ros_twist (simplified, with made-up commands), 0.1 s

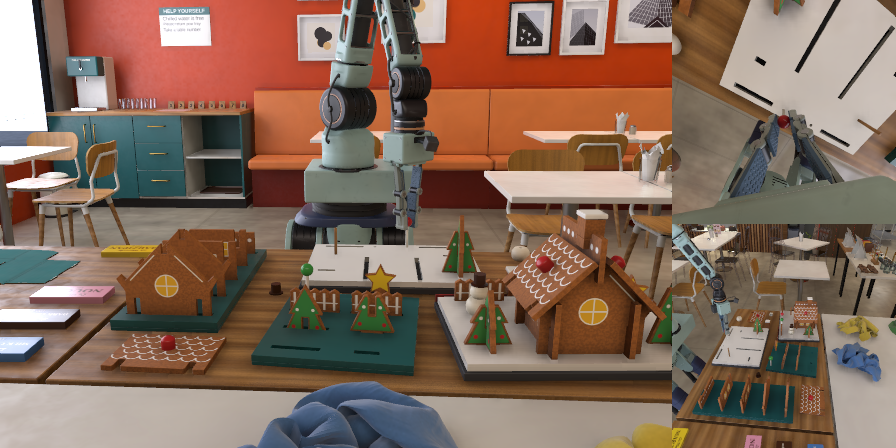R 285 134 88, 0 0 -100, 69 -72 0, 19. Base. Camera 1530 52 382, -97 -5 -24, -5 100 -1

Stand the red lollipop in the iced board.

twist: {linear: {x: -0.001, y: 0.000, z: -0.041}, angular: {x: 0.00, y: 0.00, z: 0.00}}
gripper: {position: 0.000}
cmd_vel: {linear: {x: 0.000, y: 0.000}, angular: {z: 0.00}}
